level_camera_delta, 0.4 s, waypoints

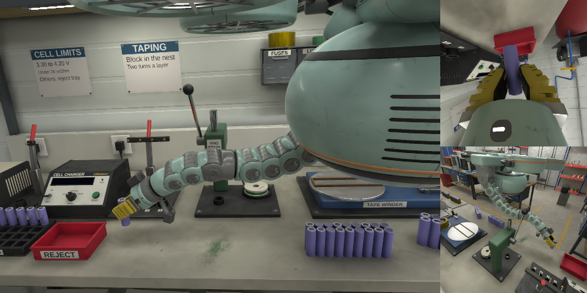R -278 368 694, -83 54 15, -17 1 -98, 18. Camera 1410, -2 29 96, 100 5 0

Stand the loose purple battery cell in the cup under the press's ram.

R511499518500512500489
